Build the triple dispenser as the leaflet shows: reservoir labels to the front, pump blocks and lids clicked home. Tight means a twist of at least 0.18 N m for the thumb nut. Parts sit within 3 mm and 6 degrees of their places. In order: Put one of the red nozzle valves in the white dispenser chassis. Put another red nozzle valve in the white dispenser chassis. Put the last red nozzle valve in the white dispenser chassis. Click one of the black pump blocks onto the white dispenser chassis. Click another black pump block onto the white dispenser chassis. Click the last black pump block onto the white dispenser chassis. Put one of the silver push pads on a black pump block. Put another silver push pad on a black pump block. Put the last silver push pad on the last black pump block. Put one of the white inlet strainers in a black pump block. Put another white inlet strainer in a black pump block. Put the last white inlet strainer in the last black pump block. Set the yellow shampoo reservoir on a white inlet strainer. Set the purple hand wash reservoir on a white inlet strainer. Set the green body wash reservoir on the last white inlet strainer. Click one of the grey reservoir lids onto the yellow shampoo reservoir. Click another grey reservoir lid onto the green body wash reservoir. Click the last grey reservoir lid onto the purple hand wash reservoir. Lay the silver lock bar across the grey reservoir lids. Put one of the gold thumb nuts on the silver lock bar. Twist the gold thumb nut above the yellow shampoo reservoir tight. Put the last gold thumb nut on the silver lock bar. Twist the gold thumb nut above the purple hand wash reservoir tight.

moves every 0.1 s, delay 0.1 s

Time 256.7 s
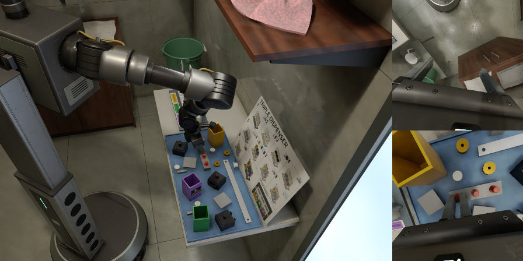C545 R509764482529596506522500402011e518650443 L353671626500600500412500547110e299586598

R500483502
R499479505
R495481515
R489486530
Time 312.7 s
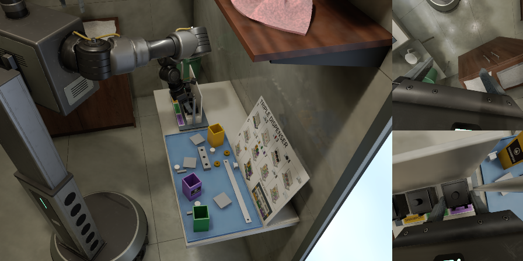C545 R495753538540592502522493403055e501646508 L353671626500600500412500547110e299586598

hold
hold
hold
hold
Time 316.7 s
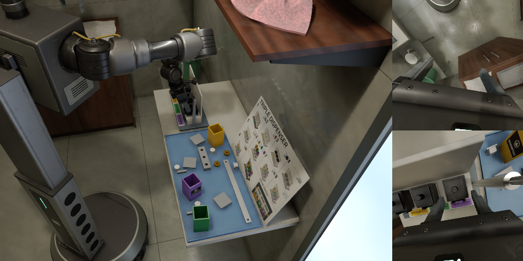C545 R491748537532595507520500402062e506644502 L352671626500600500412500547110e299586598

R487497456500517502500
R491503449499525503485e508504486
R497507445499531504500
R501508446500533504492
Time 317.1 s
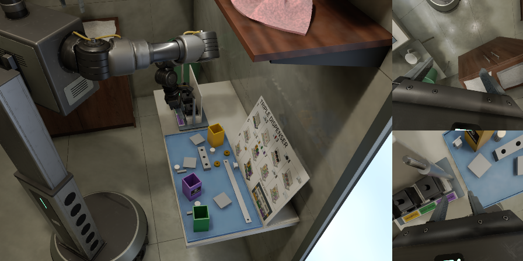C545 R486748518529596498492500400047e508644497 L352671626500600500412500547110e299586598

R504509445501534503500
R506509446501534503493
R508509445501534504500
R509509447502533504497e516498442
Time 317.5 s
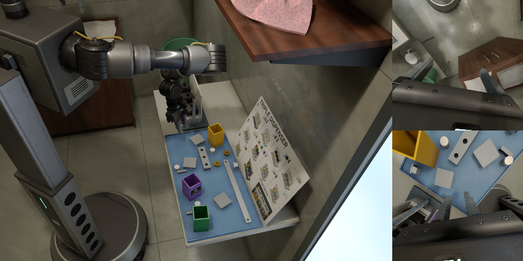C545 R488751496521597487446500416032e515647482 L352671626500600500412500547110e299586598

R510509445502534503500e512497439
R510508445503534502500e508495435
R510508446503534502500
R509507447503533502500
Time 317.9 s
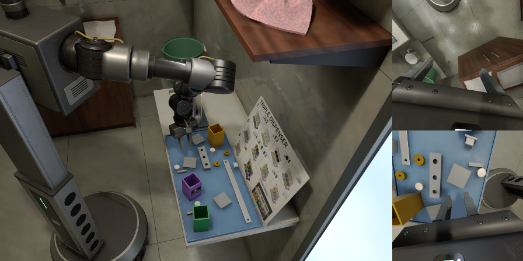C545 R492755473510598483413500452029e519647457 L353671626500600500412500547110e299586598

R508507449503529501500e494494433
R507506451503525501500e491491439
R505508459502517500500
R503511469502510500500
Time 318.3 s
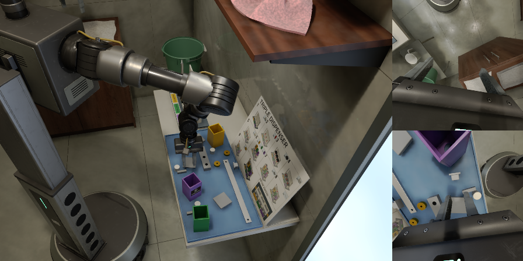C545 R495758452501599485401500490029e517644430 L352671625500600500412500547110e299586598

R501512483
R501511493500501500500
R500508500
R500504500
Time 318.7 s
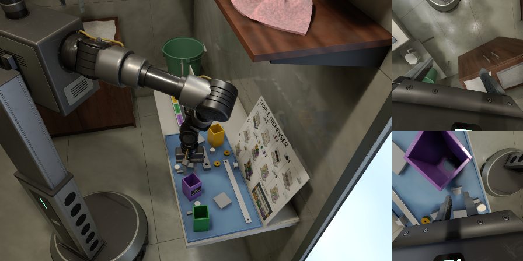C545 R496762446501599486400500495029e516643424 L352671625500600500412500547110e299586598

hold
hold
R500500500
R500505501
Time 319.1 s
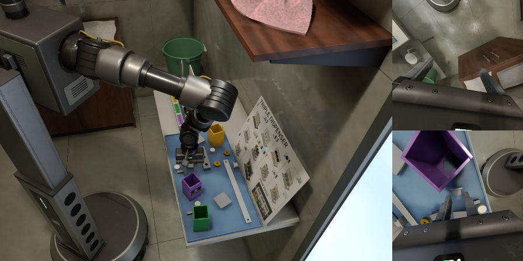C545 R496763446501599486400500495029e516644424 L352671626500600500412500547110e299586598

R500510501
R500513500
R500514500
R500510500
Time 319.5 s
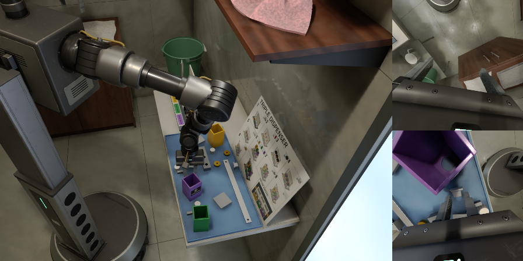C545 R496767446501599486400500495029e516646427 L352671626500600500412500547110e299586598

R499506500
hold
R500501500
hold
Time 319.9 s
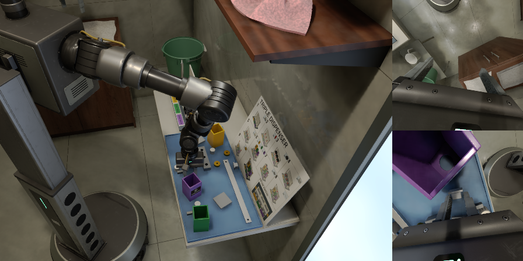C545 R496770446501599486400500495029e516648428 L352671626500600500412500547110e299586598

R500500500500499500480
hold
hold
hold
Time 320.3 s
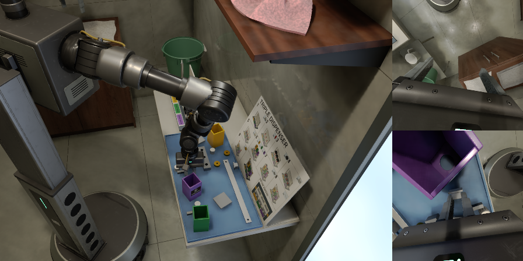C545 R496770446501599486400500494019e516648428 L352671626500600500412500547110e299586598

R500497500
R500491500
R499486505
R497485515500499500500
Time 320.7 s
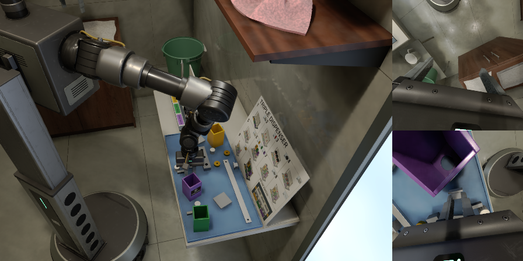C545 R496768446501599486400500494019e516647427 L353671626500600500412500547110e299586598

R493487529500495500500
R491489542500490500500e506506534
R489492549500486500500
R489493550499483500500
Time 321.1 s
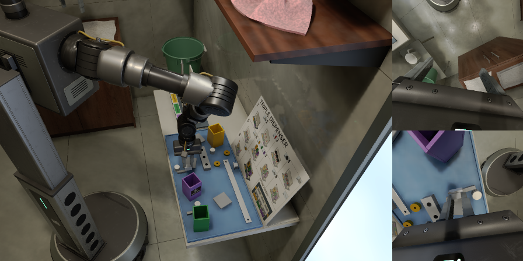C545 R493763457502599487401500487019e518647433 L352670625500600500412500547110e299586598

R489494546499482500500
R489494543500481500500
R489493543500481500500
R489493543500481500500
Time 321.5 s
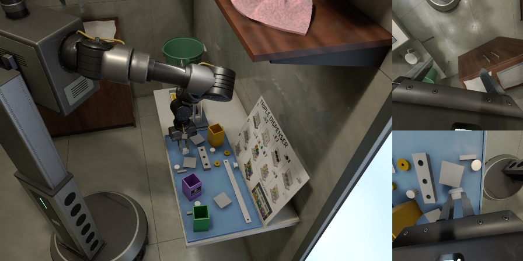C545 R489760479506599487409500459019e519651452 L352671626500600500412500547110e299586598

R489493543500481500500e494500546
R489493543500481500500
R489493544500481500500
R490493543500481500500
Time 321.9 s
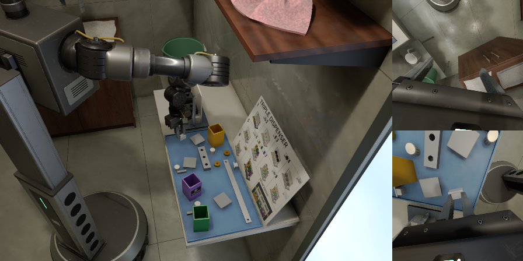C545 R484757497509599489423500436019e517651471 L353671626500600500412500547110e299586598

R489493542500481500500
R490492542500481500500
R490493543500481499500
R490493544501481500500e484494536
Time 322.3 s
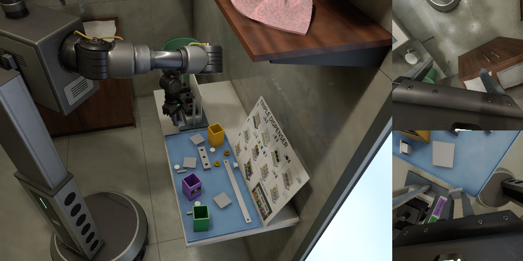C545 R480754514511599492444499417019e512651487 L352671625500600500412500547110e299586598

R490493544501481500500e484492534
R491492543500480500500
R491492543500480500500
R492493543501481500500
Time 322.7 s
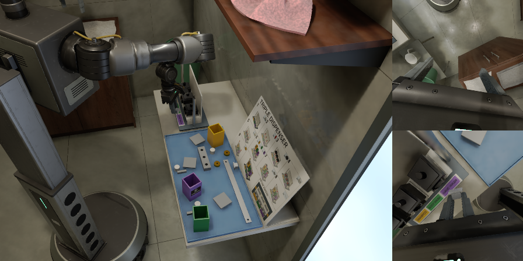C545 R476751533513599495469500405019e505648501 L352671626500600500412500547110e299586598

R493493544501481500500
R493493544500481500500
R495493545500482500500
R496493546500482500500
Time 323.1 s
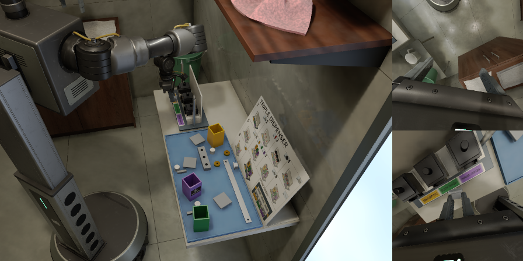C545 R474748551514599499496500400019e498645512 L352671626500600500412500547110e299586598

R499494547501483500500e476492526
R502496547501486499500
R504501541499491499500
R505507530495495499500
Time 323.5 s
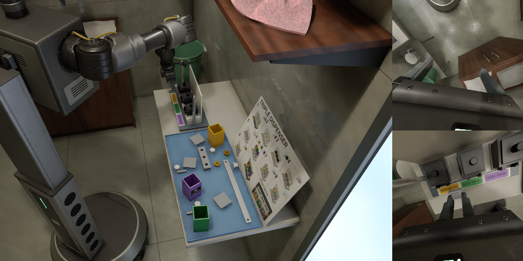C545 R474746571514599502518500402019e488643523 L352671626500600500412500547110e299586598

R505511518493497498500
R502511508493499498500
R500507501494500498500
R500503499
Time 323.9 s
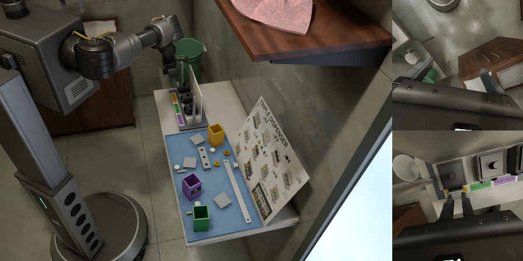C545 R475750577516599493522490403019e474647532 L352671626500600500412500547110e299586598

hold
hold
R500500499
R500502500
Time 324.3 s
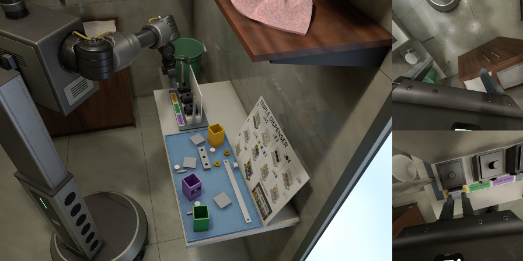C545 R475751577516598491522488403019e471648533 L352671626500600500412500547110e299586598

R501504500
R501504500
R500503501
R500503501501500500500
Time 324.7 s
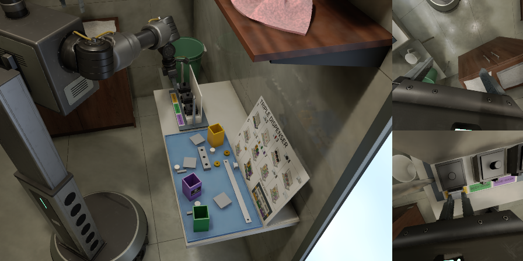C545 R476752577516598491522488403019e471649533 L352671626500600500412500547110e299586598

R500504500505500501500
R500505499508500502500
R500505499509500503500
R500505499507500502500
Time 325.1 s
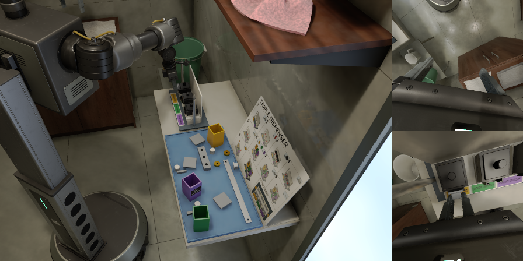C545 R475754578515599497522494403019e475649531 L352671626500600500412500547110e299586598

R500505499
R500505500
R500506500
R499504500
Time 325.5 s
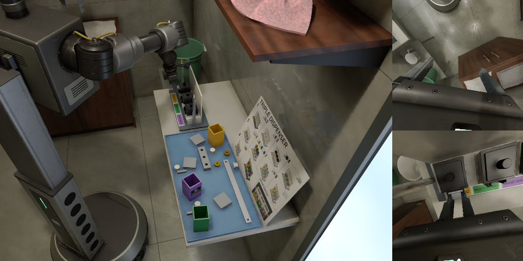C545 R476756577514599503522500402019e479650528 L353671626500600500412500547110e299586598

R500502500
hold
hold
R500500500
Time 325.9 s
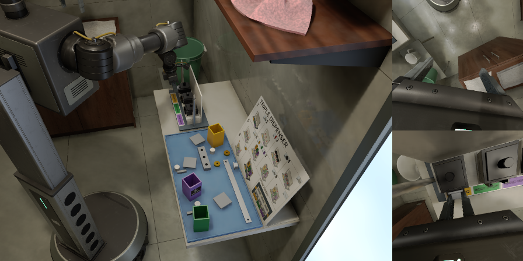C545 R475757577514599503522500402019e479651528 L352671625500600500412500547110e299586598

hold
hold
hold
hold
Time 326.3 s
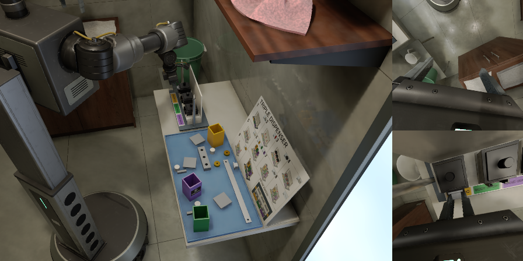C545 R475756577514599503522500402019e479651528 L352671626500600500412500547110e299586598

R500500500500500500510
R500501500500500500507
hold
hold
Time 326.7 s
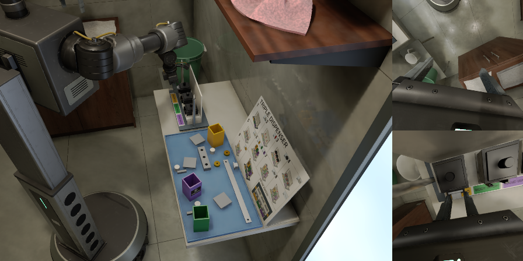C545 R475757578514599503522500402027e479651528 L352671626500600500412500547110e299586598

R500497499
R499491499
R497483498
R494476496500501500500
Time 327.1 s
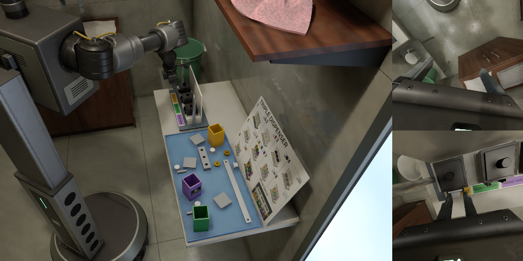C545 R475754577514599503522500402026e479650528 L352671626500600500412500547110e299586598

R489473489500504500500
R484473476499509501500
R482476464499514502500
R488480455499521502500
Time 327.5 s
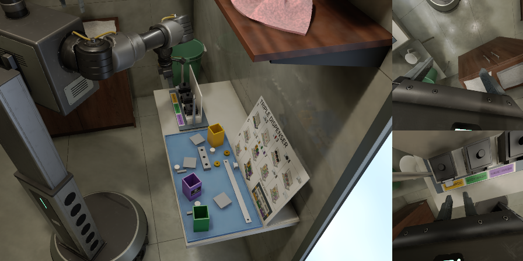C545 R470744571513599502513500401026e485643525 L352671626500600500412500547110e299586598

R496485450500527502500e527494476
R505489449500532502500e528490474
R512493450500535502500e528490471
R518496451500536503500e530493465
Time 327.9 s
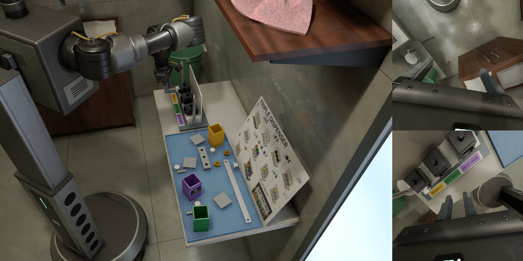C545 R469737551511599498474501403026e496639516 L352671626500600500412500547110e299586598

R522498452500537503500
R525501453500536503500
R527501456501536502500
R529503456501536502500
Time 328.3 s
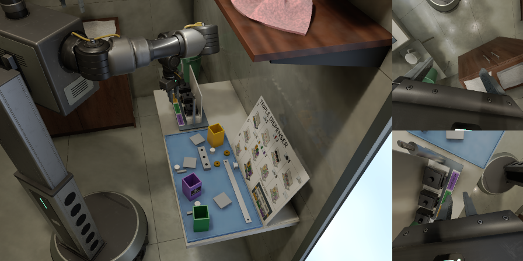C545 R476737534506600495434501425026e509638499 L352671626500600500412500547110e299586598

R529503458501535502500
R530503459502535501500
R531504459502535500500
R532505459502536500500
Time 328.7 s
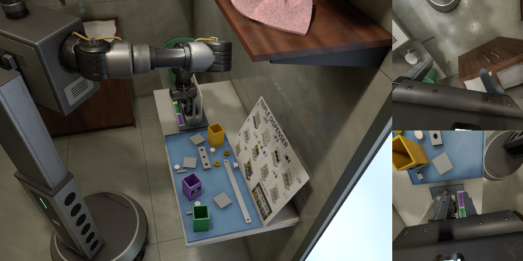C545 R490738514501600496404500474026e518639476 L352671626500600500412500547110e299586598

R532505461502535501500
R534506461502536500500
R534507462502535499503
R534508462502535499500
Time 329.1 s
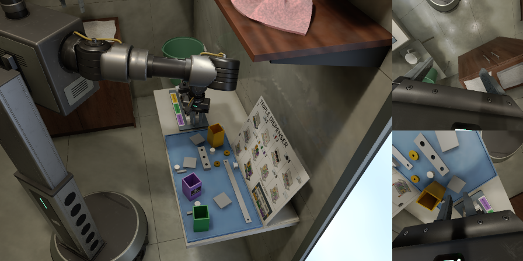C545 R504740497500600499403500525026e521639452 L353671625500600500412500547110e299586598

R535508463502536499500
R535508465502535499500
R536510465502535498500
R537512466502535498500
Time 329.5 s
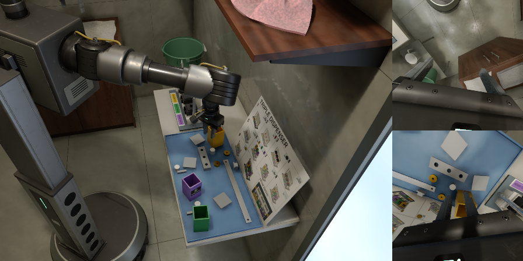C545 R518744482501600501428500569029e519638434 L352671626500600500412500547110e299586598

R538513468502535498500
R539515470501533498500
R540518472501528498500e499501497
R539522476500523498500
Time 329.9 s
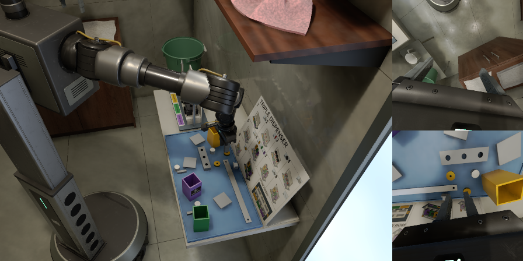C545 R534750469504600502469500595029e517638425 L352671625500600500412500547110e299586598

R535523482500517498500
R526524488500510499500
R517521493500505499500
R507516497
